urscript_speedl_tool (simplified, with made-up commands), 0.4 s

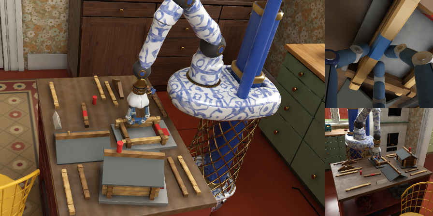R 57 1018 1337, 3 100 -1, 34 -2 -94, 23, tips 0 -24 146, 14 9 146, -15 9 145. Base. Camera 1077, 10 57 82, 99 -17 0

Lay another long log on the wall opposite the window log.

speedl(in_tool([0.000, 0.001, -0.017, 0.00, 0.00, 0.02]), a=5)
rq_move(200)
set_thumb([0.000, 0.003, 0.003])
set_index([0.009, 0.005, 0.003])
set_middle([-0.008, 0.005, 0.002])
set_base([0.000, 0.000, 0.000])
